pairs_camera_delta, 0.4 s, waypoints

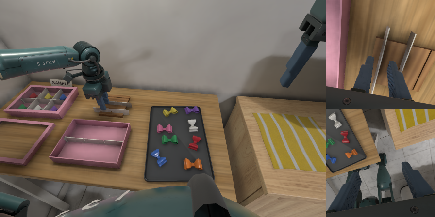R 252 -45 267, 0 69 72, 98 16 -15, 68. L -229 -17 621, -1 70 72, 11 -71 69, 24. Base. Head 12 46. Camera 491, 0 -69 -72

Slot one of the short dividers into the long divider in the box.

R: position x=+0 y=+0 z=+0 | L: position x=+0 y=+18 z=+20 rotation rx=+0.2 ry=+0.0 rz=+0.0 grip=-6 | base forward=-1 left=+0 turn_left=+0.0
